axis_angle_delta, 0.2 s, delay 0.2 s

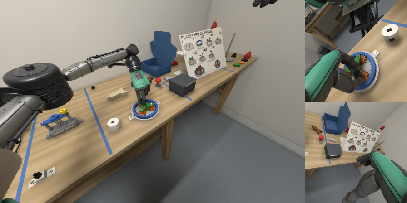R 520 -141 388, 0 1 -100, 99 16 1, 96, tips 15 -12 123, 21 106 124, 4 106 125, -13 107 122, -28 104 102. L 572 207 55, 0 1 -100, 79 61 1, 16, tips 15 -32 124, 23 -63 125, 5 -63 125, -10 -43 56, -22 -41 51. Base. Camera 206 24 383, 72 23 -66, 25 -97 -7

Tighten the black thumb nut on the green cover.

right position: 0.0 0.0 0.0
left position: 0.0 0.1 -0.1; rotation: 0.02 -0.01 1.00 18.9; gripper: 1.7; thumb: 0.0 0.1 0.0; index: 0.0 -0.1 0.0; middle: 0.0 -0.1 0.0; ring: 0.0 0.0 0.0; little: 0.1 0.1 0.1
base: 0.0 0.0 0.0
